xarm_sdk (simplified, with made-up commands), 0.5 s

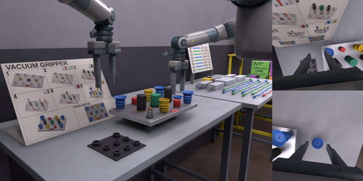R 526 -244 79, 0 0 -100, 0 -100 0, 80. L 568 230 177, 0 0 -100, 1 -100 0, 59. Base. Camera -118 797 340, 66 -72 -21, -74 -68 0
right.set_servo_cartesian([526.5, -244.2, 79.0, 179.8, 0.2, 0.2])
right.set_gripper_position(528)
left.set_servo_cartesian([567.8, 230.4, 177.5, -179.9, 0.1, 0.3])
left.set_gripper_position(395)
base.move(0.0, 0.0, 0.0)

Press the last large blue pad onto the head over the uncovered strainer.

right.set_servo_cartesian([526.9, -243.3, 72.0, 179.7, 0.0, 0.1])
left.set_servo_cartesian([567.7, 230.4, 177.4, -179.9, 0.1, 0.3])
